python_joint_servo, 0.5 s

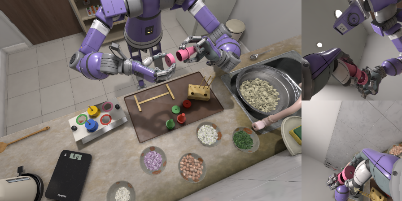R joints 62 50 -25 114 104 -42 68, 475 -71 399, -17 99 0, 98 17 -9, 43, tips 15 15 124, 24 72 125, 7 73 125, -10 44 56. L joints 72 33 -42 88 -10 65 53, 460 3 398, 16 -99 5, 67 7 -74, 33, tips 15 -22 124, 24 -70 125, 7 -71 125, -10 -43 56. Torso joints 494. Base. Camera 814 -256 855, -42 13 -90, 34 94 -2
right.servo_j([1.089, 0.872, -0.430, 1.988, 1.819, -0.736, 1.195])
right.gripper.move(0.043)
right.move_thumb(0.015, 0.015, 0.124)
right.move_index(0.024, 0.072, 0.125)
right.move_middle(0.007, 0.073, 0.125)
right.move_ring(-0.010, 0.044, 0.056)
left.servo_j([1.259, 0.570, -0.736, 1.532, -0.170, 1.129, 0.917])
left.gripper.move(0.033)
left.move_thumb(0.015, -0.022, 0.124)
left.move_index(0.024, -0.070, 0.125)
left.move_middle(0.007, -0.071, 0.125)
left.move_ring(-0.010, -0.043, 0.056)
torso.move(0.494)
base.move(0.000, 0.000, 0.000)

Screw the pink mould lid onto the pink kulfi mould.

right.servo_j([1.150, 0.835, -0.514, 2.033, 1.681, -0.707, 1.323])
right.gripper.move(0.028)
right.move_thumb(0.017, 0.039, 0.119)
right.move_index(0.022, 0.061, 0.122)
right.move_middle(0.007, 0.061, 0.121)
left.servo_j([1.239, 0.568, -0.723, 1.545, -0.166, 1.115, 0.894])
left.gripper.move(0.018)
left.move_thumb(0.018, -0.051, 0.115)
left.move_index(0.022, -0.056, 0.121)
left.move_middle(0.005, -0.055, 0.120)
